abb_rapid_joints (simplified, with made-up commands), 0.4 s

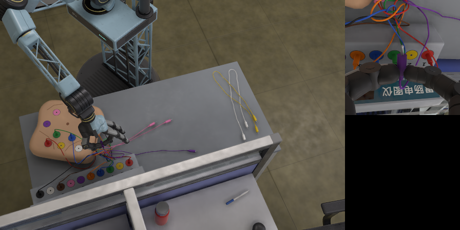R joints 2 60 70 100 -61 47 -69, 560 559 206, 0 36 -93, -92 37 14, 4, tips 0 -16 157, 30 99 174, 0 12 160, -30 99 174. Torso joints 543. Base. Camera 952 1186 1811, -39 -28 -88, -67 74 6
MoveAbsJ [1.9,60.2,70.4,100.3,-61.1,46.9,-69.3], v10, fine, tool0;
g_MoveTo 4.0;
Set_thumb [0.0,-15.7,156.9];
Set_index [30.3,99.0,174.0];
Set_middle [0.0,11.5,159.6];
Set_ring [-30.3,98.7,174.1];
Set_torso [543.5];
Set_base [0.0,0.0,0.0];

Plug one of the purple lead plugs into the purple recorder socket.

MoveAbsJ [10.2,72.4,78.4,95.1,-57.8,45.7,-100.4], v150, fine, tool0;
g_MoveTo 0.0;
Set_thumb [0.0,-7.7,152.8];
Set_index [30.3,99.1,173.9];
Set_middle [0.0,-2.5,151.5];
Set_ring [-30.3,99.4,174.2];
